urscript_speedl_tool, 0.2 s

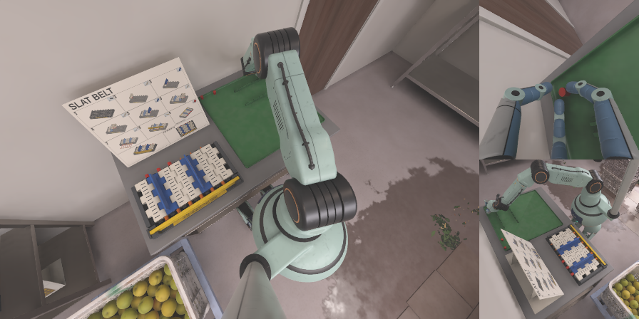R 161 650 839, 46 57 68, -32 82 -48, 27, tips 0 -21 147, 18 11 147, -18 11 146. Base. Head -34 68. Camera 1481, 0 93 38, 100 0 0

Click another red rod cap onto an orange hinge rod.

speedl(in_tool([0.000, -0.003, 0.023, 0.00, 0.00, 0.00]), a=5)
rq_move(208)
set_thumb([0.000, 0.000, 0.000])
set_index([0.000, 0.000, 0.000])
set_middle([0.000, 0.000, 0.000])
set_base([0.000, 0.000, 0.00])
set_head([0.00, 0.00])
